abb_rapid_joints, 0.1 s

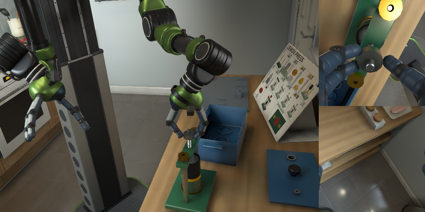R joints 34 -11 135 41 -105 53, 455 -356 333, 67 -24 -71, 1 -95 32, 126, tips 0 -75 146, 12 74 147, -12 74 147. L joints -21 42 50 38 -107 72, 613 -57 229, 0 -1 -100, -71 -70 1, 28, tips 0 23 144, 12 -22 146, -12 -22 146. Torso joints 827. Base. Camera 1101 -580 707, -67 58 -47, 69 72 -9
T_ROB_R: MoveAbsJ [33.6,-11.3,135.3,41.3,-105.3,52.6], vmax, fine, tool0;
T_ROB_R: g_MoveTo 126.1;
T_ROB_R: Set_thumb [0.0,-74.9,145.6];
T_ROB_R: Set_index [11.5,73.7,146.7];
T_ROB_R: Set_middle [-11.5,73.7,146.7];
T_ROB_L: MoveAbsJ [-21.2,42.1,50.3,38.3,-107.1,72.2], vmax, fine, tool0;
T_ROB_L: g_MoveTo 27.6;
T_ROB_L: Set_thumb [0.0,22.7,144.0];
T_ROB_L: Set_index [11.5,-21.9,146.4];
T_ROB_L: Set_middle [-11.5,-22.0,145.9];
Set_torso [827.2];
Set_base [0.0,0.0,0.0];

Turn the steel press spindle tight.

T_ROB_R: Set_index [11.5,73.6,146.8];
T_ROB_R: Set_middle [-11.5,73.6,146.8];
T_ROB_L: MoveAbsJ [-21.0,40.5,53.2,39.6,-104.1,78.4], vmax, fine, tool0;
T_ROB_L: g_MoveTo 26.5;
T_ROB_L: Set_index [11.5,-20.4,145.9];
T_ROB_L: Set_middle [-11.5,-21.7,145.7];
Set_base [0.2,0.0,0.0];
